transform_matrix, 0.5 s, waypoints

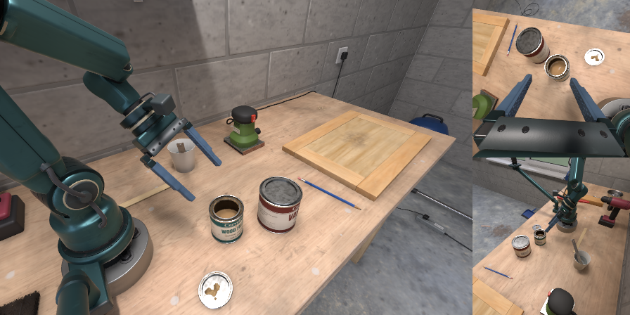R 198 -32 1017, 42 -43 -80, -90 -31 -30, 80. Camera 53 -331 1302, 49 64 -59, 79 -61 0
matrix: 0.119 -0.900 0.420 0.198 -0.847 -0.313 -0.430 -0.032 0.519 -0.305 -0.799 1.017; gripper: 0.080

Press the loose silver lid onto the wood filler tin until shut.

matrix: -0.017 -0.997 0.075 0.145 -0.838 -0.027 -0.545 -0.144 0.545 -0.072 -0.835 0.964
